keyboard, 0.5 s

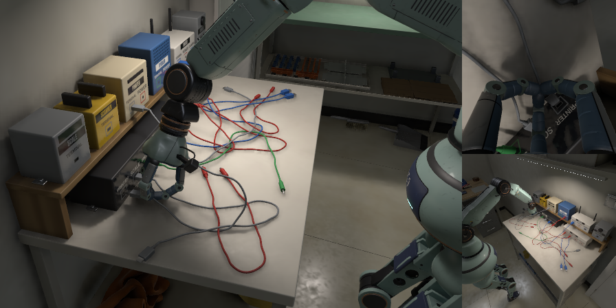R -145 542 666, -30 91 -30, -94 -33 -8, 0, tips 0 -6 134, 8 5 134, -6 3 134. Base. Camera 565, 2 54 84, 100 -4 0

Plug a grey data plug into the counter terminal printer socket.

> a8 f2 w3 z5
